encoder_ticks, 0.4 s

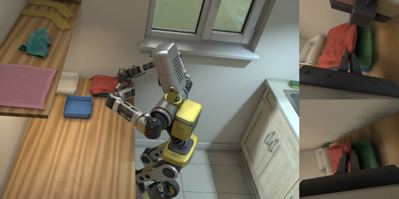R joints 97 60 -118 103 -141 42 142, 580 -308 856, 73 -2 -68, -64 -36 -68, 8. L joints 88 -12 -115 77 -156 53 48, 523 -206 853, 76 -42 -50, -64 -36 -68, 7. Torso joints 339. Base. Camera -294 1294 2226, 26 -72 -64, -88 -45 14
3157,2725,707,3216,449,2525,3667,8,3049,1913,742,2922,271,2648,2593,7,339,0,0,2048

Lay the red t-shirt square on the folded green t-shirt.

3152,2742,703,3232,438,2530,3665,6,3046,1901,731,2925,264,2655,2616,6,338,0,0,2048
